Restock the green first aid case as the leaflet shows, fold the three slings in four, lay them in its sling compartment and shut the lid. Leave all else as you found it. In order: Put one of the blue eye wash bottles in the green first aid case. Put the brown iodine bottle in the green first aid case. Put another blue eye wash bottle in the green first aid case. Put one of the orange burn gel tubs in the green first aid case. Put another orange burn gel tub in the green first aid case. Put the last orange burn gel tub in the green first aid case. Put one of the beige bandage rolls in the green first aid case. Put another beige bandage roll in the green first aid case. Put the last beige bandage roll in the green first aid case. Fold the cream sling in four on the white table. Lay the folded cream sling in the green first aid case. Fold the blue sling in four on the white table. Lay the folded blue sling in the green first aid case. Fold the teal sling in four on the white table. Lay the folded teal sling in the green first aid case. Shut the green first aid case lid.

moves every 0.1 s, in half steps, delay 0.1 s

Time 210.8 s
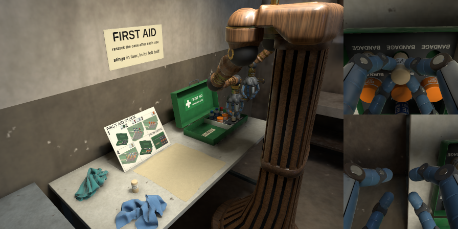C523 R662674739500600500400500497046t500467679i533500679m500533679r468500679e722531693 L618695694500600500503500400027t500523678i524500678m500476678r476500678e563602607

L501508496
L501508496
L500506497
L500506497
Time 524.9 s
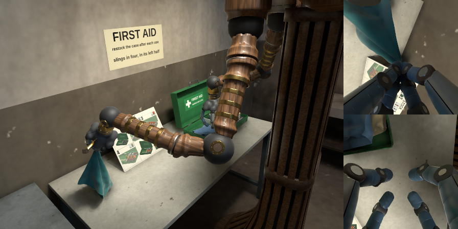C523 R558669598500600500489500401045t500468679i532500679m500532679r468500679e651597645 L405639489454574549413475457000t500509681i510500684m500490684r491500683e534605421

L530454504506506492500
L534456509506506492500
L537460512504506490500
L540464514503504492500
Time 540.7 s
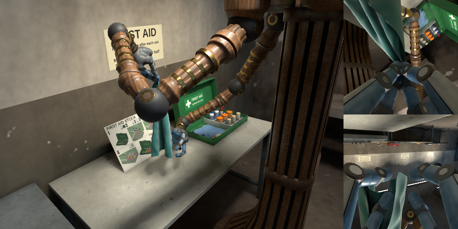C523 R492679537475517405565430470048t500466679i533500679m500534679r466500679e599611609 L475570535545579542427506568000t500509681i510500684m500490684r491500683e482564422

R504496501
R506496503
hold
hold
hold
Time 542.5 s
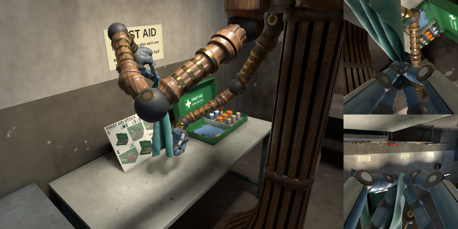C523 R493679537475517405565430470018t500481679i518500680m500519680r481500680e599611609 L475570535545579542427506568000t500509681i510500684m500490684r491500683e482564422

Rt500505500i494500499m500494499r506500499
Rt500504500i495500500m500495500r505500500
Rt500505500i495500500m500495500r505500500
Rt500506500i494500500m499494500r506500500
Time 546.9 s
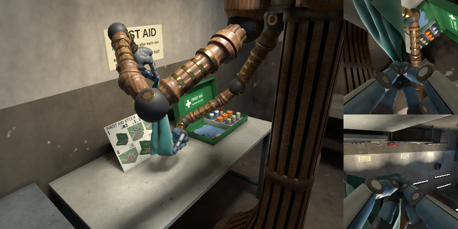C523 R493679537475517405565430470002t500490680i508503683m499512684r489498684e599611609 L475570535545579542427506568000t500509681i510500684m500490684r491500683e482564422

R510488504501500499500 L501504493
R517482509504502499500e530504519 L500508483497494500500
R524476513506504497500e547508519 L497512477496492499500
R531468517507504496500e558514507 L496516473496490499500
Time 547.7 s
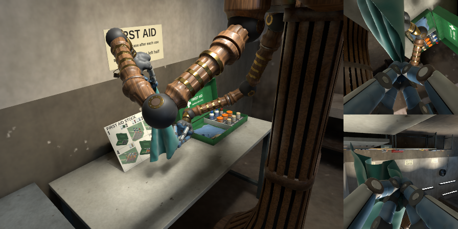C523 R499671542471525407561430462002t500490680i508503683m499512684r489498684e619616612 L473575527543579543420510559000t500509681i510500684m500490684r491500683e489567415

R532466519507502496500 L495520469494488497500
R532464516509502494500e537492529 L495520469494488500500
R532464516509504494500e537488534 L497520469494490500500
R532464516507504496500 L500522469494492497500
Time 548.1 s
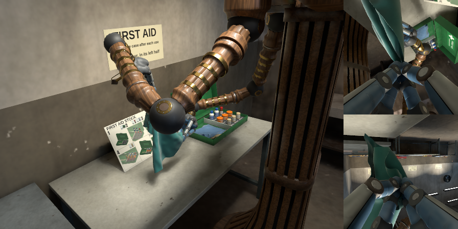C523 R506663546468533411556431454002t500490680i508503683m499512684r489498684e630616615 L470581519540580544415514550000t500509681i510500684m500490684r491500683e495569410

R534464514506504494500 L499522470496492499500
R531462512506504494500 L497522469494490500500
R531462512509504494500 L500524469494490500500
R531462512509504494500 L500524469496492499500
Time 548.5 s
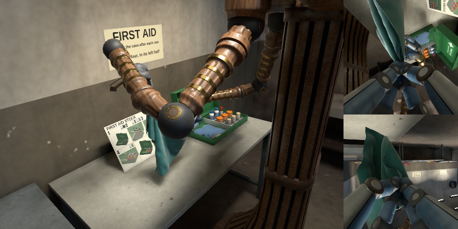C523 R513655550466539415551432448002t500490680i508503683m499512684r489498684e640613622 L469586512538581544412518543000t500509681i510500684m500490684r491500683e501571406

R531462512507504496500 L502522470496492499500
R531462512507504496500 L502524470494492500500
R531462512507504493500 L500524469494492500500
R531460512507504493500 L500522469496492499500
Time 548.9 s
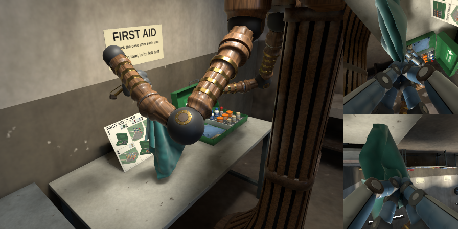C523 R518648552465546418547433442002t500490680i508503683m499512684r489498684e647608630 L469591506536582544409520537000t500509681i510500684m500490684r491500683e508574402

R531462512507504496500 L502524470496492499500
R531462512507504496500 L502524470496492499500
R530460510509504494500 L503524472494490500500
R528460509509506494500 L504524473494490500500e525514495
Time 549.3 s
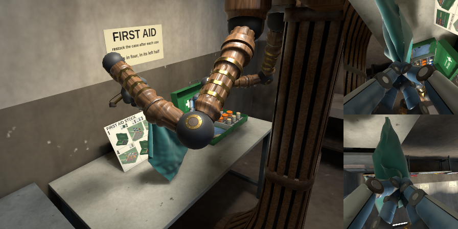C523 R524640555463552423542435436002t500490680i508503683m499512684r489498684e652604636 L468597499534583544407522531000t500509681i510500684m500490684r491500683e514576399

R528462509506506494500 L504522473496492499500
R528460506506504494500 L506522475496492499500
R528458506507504493500 L506524477494490500500
R527458507509506494500e506490511 L509524480494490500500
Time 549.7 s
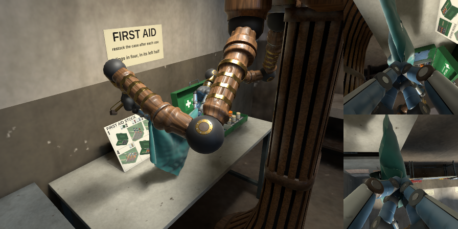C523 R531630558463559429535438430002t500490680i508503683m499512684r489498684e656600640 L469603492532584544406524523000t500509681i510500684m501490684r491500683e521579397

R525458506509506494500e504492507 L511522480496492501500
R527458504507506493500e501490510 L510522479496492501500
R527460504507506493500e497490511 L510522479494492500500
R524464504506506494500 L510520482494492500500
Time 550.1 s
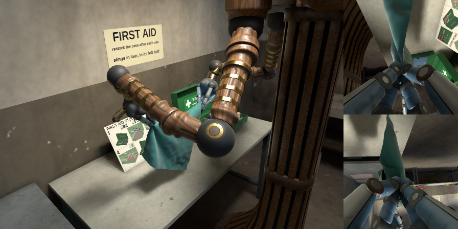C523 R536621559462566435529441424002t500490680i508503683m499512684r489498684e657597643 L470609488529585544404524515000t500509681i510500684m501490684r491500683e528581396

R520468503506504494500 L509516486497492500500
R514476503506502497500 L507512490497494500500
R510486501 L504506493
hold
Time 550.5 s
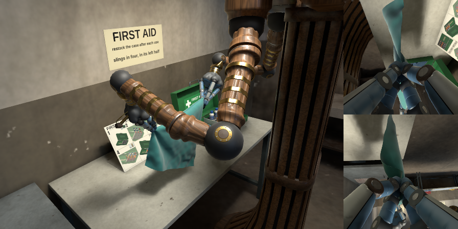C523 R540614560463570439524444421002t500490680i508503683m499512684r489498684e657595645 L471614484527586543404525509000t500509681i510500684m501490684r491500683e533583395

R504498501500500500500 L503498500
hold
hold
hold
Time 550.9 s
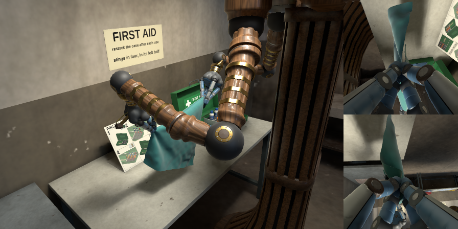C523 R540614560463570440523444420002t500490680i508503683m499512684r489498684e657595645 L471614484527587543404525509000t500509681i510500684m501490684r491500683e533583395

hold
hold
hold
hold
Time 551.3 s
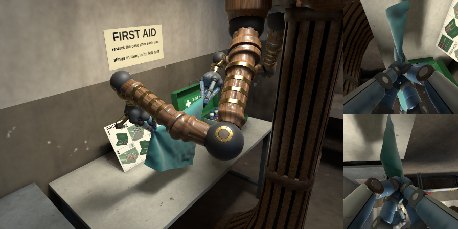C523 R540614560463570440524444420002t500490680i508503683m499512684r489498684e657595646 L471614484527587543404525509000t500509681i510500684m501490684r491500683e533583395

hold
hold
hold
hold
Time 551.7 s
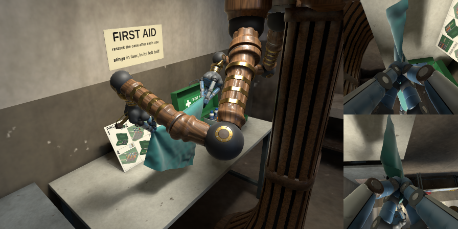C523 R540614560463570440524444420002t500490680i508503683m499512684r489498684e657595645 L471614484527587543404525509000t500509681i510500684m501490684r491500683e533583395

hold
hold
hold
hold
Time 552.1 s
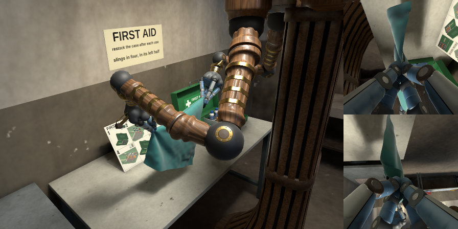C523 R540614560463570440524444420002t500490680i508503683m499512684r489498684e657595645 L471614484527587543404525509000t500509681i510500684m501490684r491500683e533583395

hold
hold
hold
hold
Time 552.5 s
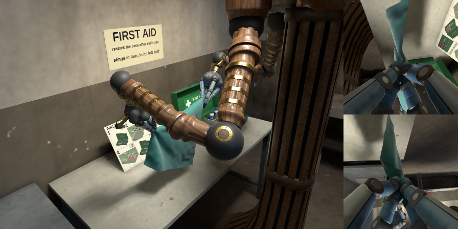C523 R540614560463570440524444420002t500490680i508503683m499512684r489498684e657595645 L471614484527587543404525509000t500509681i510500684m501490684r491500683e533583395

hold
hold
hold
hold
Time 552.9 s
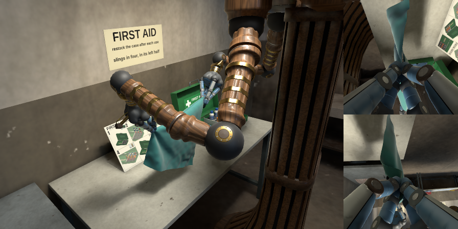C523 R540614560463570440524444420002t500490680i508503683m499512684r489498684e657595645 L471614484527587543404525509000t500509681i510500684m501490684r491500683e533583395

hold
hold
R506502497499500499500 L506502497
R510506493497502497500 L510506493
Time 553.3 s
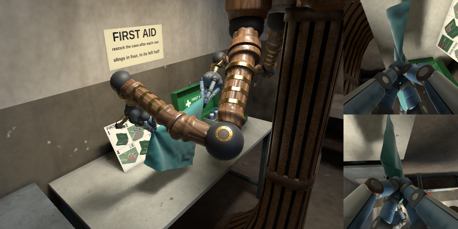C523 R540614560463570440523444420002t500490680i508503683m499512684r489498684e657595645 L471614484527587543404525509000t500509681i510500684m501490684r491500683e533583395

R516512487496502496500 L517512489
R523518483494500494500 L523518483499500499500
R526524480493502493500 L526522480
R526530480492502491500e520506486 L526526480499500499500
